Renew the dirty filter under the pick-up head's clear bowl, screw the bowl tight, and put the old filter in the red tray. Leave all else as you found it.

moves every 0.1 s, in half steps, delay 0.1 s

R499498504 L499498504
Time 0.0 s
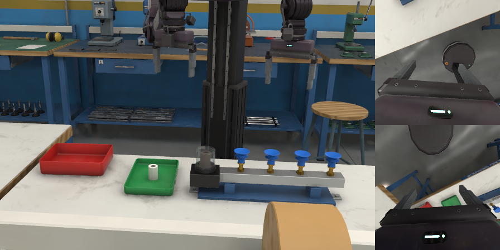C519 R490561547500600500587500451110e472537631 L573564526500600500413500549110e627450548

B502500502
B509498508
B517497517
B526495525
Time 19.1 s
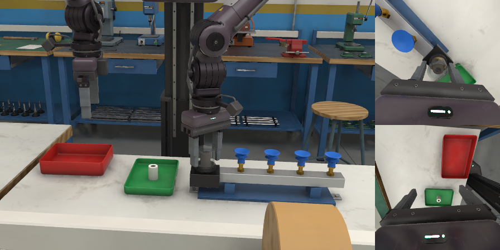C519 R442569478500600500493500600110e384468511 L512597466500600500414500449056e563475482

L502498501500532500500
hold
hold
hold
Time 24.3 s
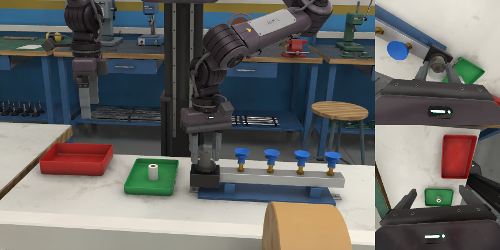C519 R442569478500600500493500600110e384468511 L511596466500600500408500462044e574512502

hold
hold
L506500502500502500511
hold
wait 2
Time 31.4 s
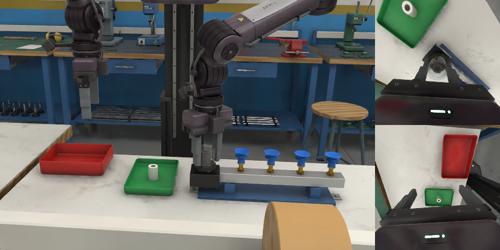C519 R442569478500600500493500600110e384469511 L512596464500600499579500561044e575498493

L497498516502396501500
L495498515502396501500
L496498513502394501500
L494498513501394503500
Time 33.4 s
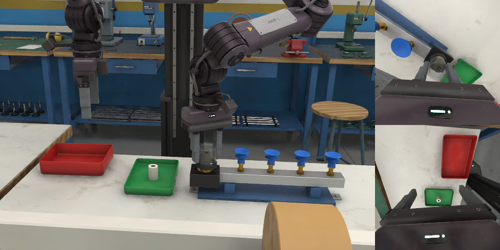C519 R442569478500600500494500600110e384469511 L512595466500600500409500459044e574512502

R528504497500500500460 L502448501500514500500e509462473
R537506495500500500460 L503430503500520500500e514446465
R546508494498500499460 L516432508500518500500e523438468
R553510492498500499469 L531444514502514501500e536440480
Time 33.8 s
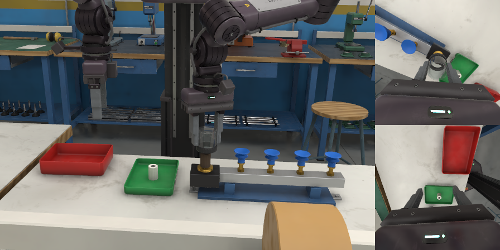C519 R449571477500600500494500600070e388470507 L512583466500600499405500469045e577504497

R562510491 L553468524502510501500e552440494
R568512491 L573490533e566440509
R568512491 L586502539e575452527
R569512489 L593506543e578468545
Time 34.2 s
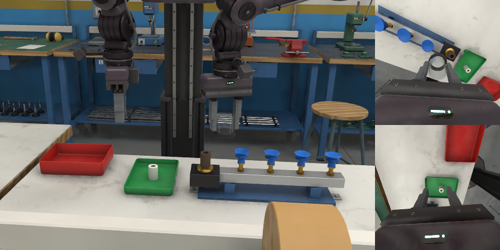C519 R463574475500600500494500600046e399473500 L525577472500600500403500475044e589491496

R566512490 L593508543
R564512490 L592506541
R564512490 L592506541
R564512490 L590510540
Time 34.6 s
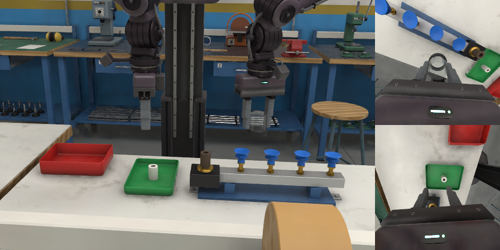C519 R478577472500600500494500600046e412477494 L546579481500600500403500475044e606485509

R564512490 L586520539
R564514490 L577532536
R563514489 L556554527
R563512489 L537576516
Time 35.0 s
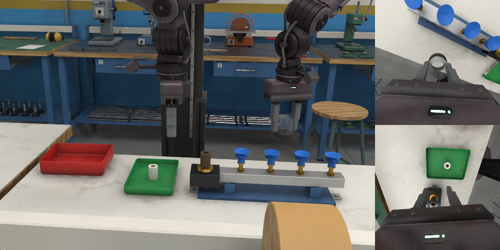C519 R493580469500600500494500600046e427480490 L564585488500600500403500475044e617480524

R558512490 L516588508
R552510490 L503590503
R544508494 L497578503
R537506497 L497558503
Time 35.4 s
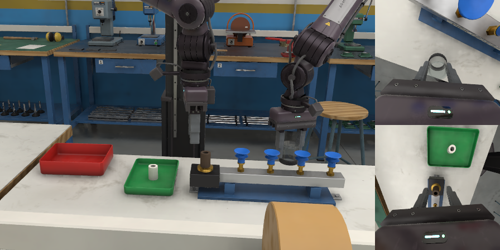C519 R506583466500600500494500600046e441483490 L568605490500600501403500475044e616486524

R526504498 L499536504
R517502499 L499520504
R508500501
L497500501
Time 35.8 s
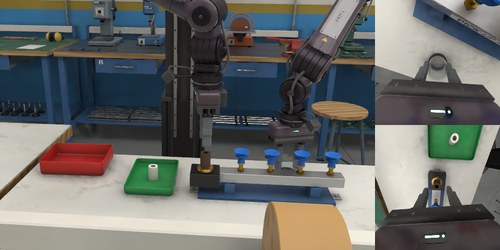C519 R512584466500600500494500600046e448485491 L568613490500600500403500475044e613491522

hold
hold
hold
R497510501
R498524499
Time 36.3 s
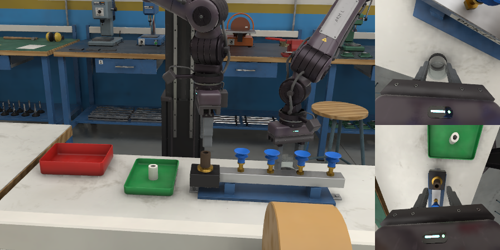C519 R512584465500600500494500600046e449485491 L568613490500600500403500475044e613491522

R497542501e520516509
R499554502
R499546502
R497530503
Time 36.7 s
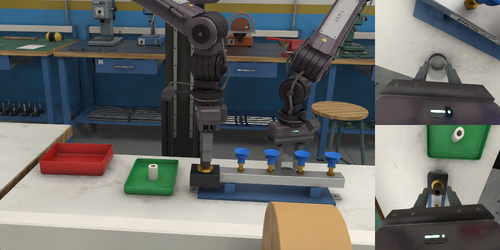C519 R512594465500600500494500600046e452488493 L568613490500600501403500475044e613491522

R497514501
hold
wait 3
L499498502
hold
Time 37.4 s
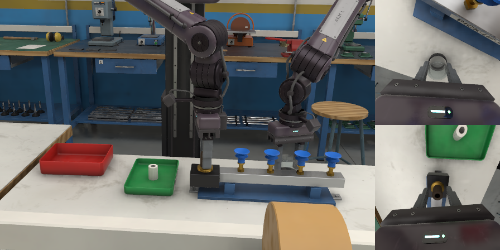C519 R512597465500600500494500600046e454491494 L568613490500600500403500475044e613491522

hold
hold
R497498503500500500470 L497498501500500500520
hold
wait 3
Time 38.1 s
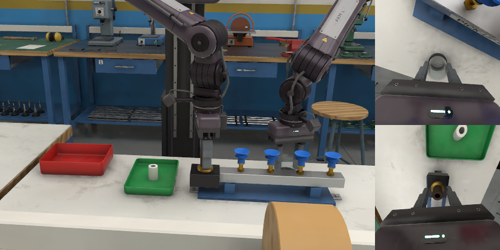C519 R512597465500600500494500600046e454491494 L568613490500600501403500475044e613491522

hold
hold
R497490503 L499490502
R497480503 L499476502
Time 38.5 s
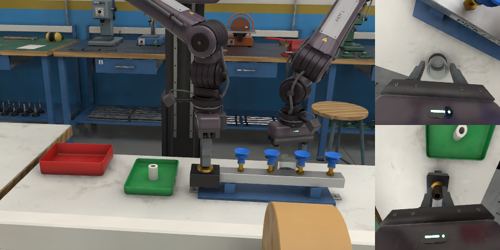C519 R512597465500600500494500600023e454491494 L568613490500600500403500475064e613491522

R499460504500500500490 L497454503498500499500
R496442505 L494436504
R486444510 L485432501
R470458513 L469442498500504500500
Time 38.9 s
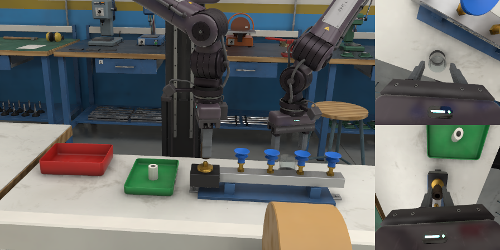C519 R512590465500600500494500600023e451487492 L568604490500600500403500475064e616487525

R444476522 L447460495500506500500
R420496531 L429480493500506500500
R408506537e409496501 L414494493501508498500e457530446
R402508541e408494510 L406500492501510498500e447534438
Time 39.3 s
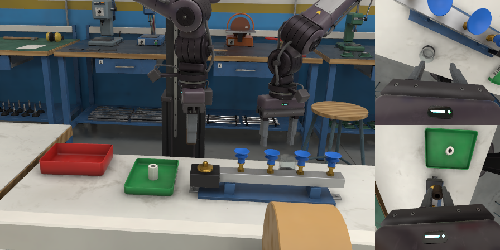C519 R501584469500600500494500600023e436484490 L557595489499600499402499478064e614487521

R401510543e408494516 L402504491500510500500e439538442
R404512542e413496522 L403506493500510500500e433538446
R406510543e415494529 L403506493500510500500e427536448
R404510542e415492535 L401506493500508500500e421534451
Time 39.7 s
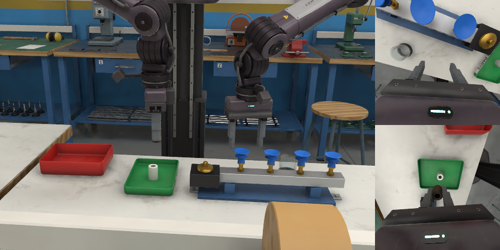C519 R479586478500600500494500600023e415483494 L536596486500600500401500486064e601495508

R403510539e417490540 L401506493498508499500e416530455
R403510539e419488547 L401506493498510499500e414526461
R402510541e422486552 L402506491500510500500e410522466
R404510542e426486558 L404508491500510500500e408520472
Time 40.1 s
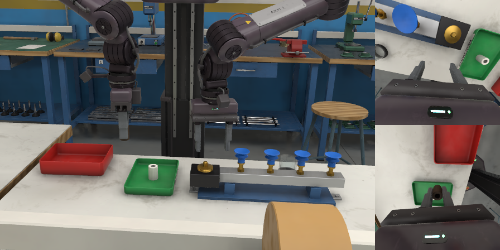C519 R458589487500600500494500600023e396481503 L514597484500600499400500493064e582502499

R405510540e431484563 L404506491500510500500e406516477
R406510541e436484567 L408506493500510500500e406510484
R412510538e444484568 L414504493499508502500e411506489
R421508535e454486563 L422504493499508502500e420502494
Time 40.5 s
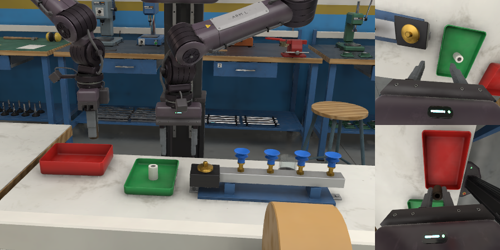C519 R436591495500600500494500600023e380477517 L493599482501600500400501500064e562506493

R443506525 L442504496
R465502516 L465502499500504500500
R484500510 L485500499
hold
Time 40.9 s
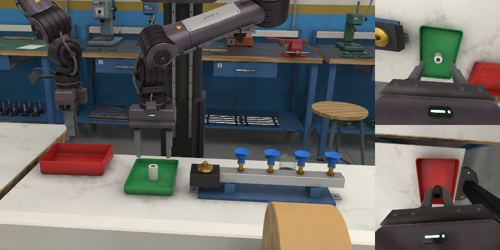C519 R422593501500600500494500600023e372475529 L479600481500600500400500505064e548506493

L502500501
hold
hold
hold
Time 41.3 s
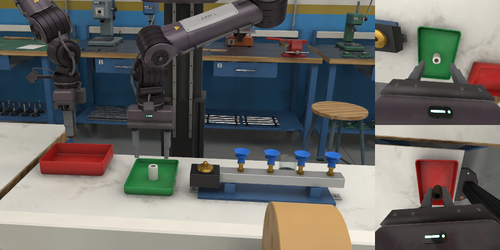C519 R422593501500600500493500600023e372475529 L478600480500600500400500505064e547506493

hold
hold
R504498501 L504498501
hold
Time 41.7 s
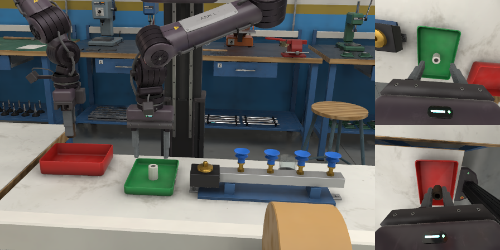C519 R422593501500600500494500600023e372475529 L478600480500600500400500505064e547506493

R502498501
hold
L502502501497500501482
L504514499
L506530500500500500500
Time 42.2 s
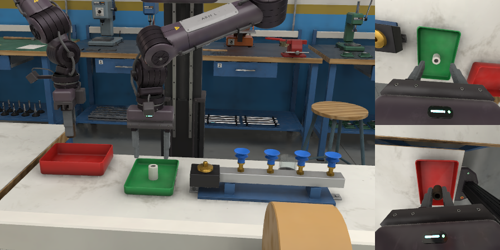C519 R422593501500600500494500600023e372475529 L478601480500600499400500505064e547506493

L505544497
L504550499
L504540501
L504524501
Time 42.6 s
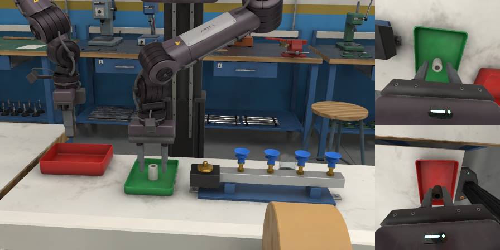C519 R422593501500600500494500600023e372475529 L479611479500600500400500505046e545509495

L501510503
L501502503
hold
hold
L502498501500500500471
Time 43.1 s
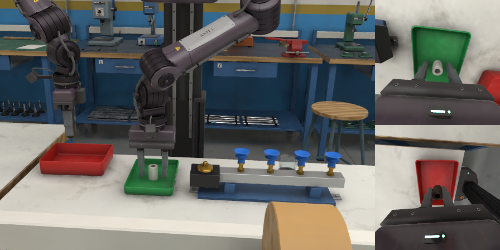C519 R422593501500600500494500600023e372475529 L479613479500600500400500505046e544510496

hold
hold
hold
hold
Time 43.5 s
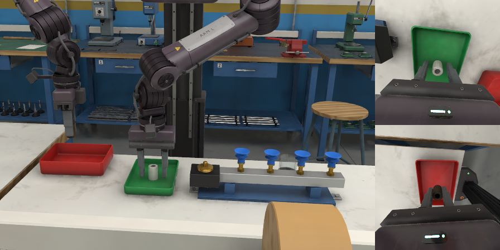C519 R422593501500600500494500600023e372475529 L479613479500600500400500505039e544510496

hold
hold
hold
L501494503
L501482503499500502490
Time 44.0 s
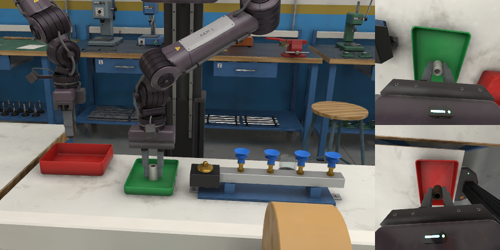C519 R422593501500600500494500600023e372475529 L479613479500600500400500505023e544510496

L503464503
L503438503500500500500e513476481
L508418501501498498500e516468476
L518412496501494498500e526470479
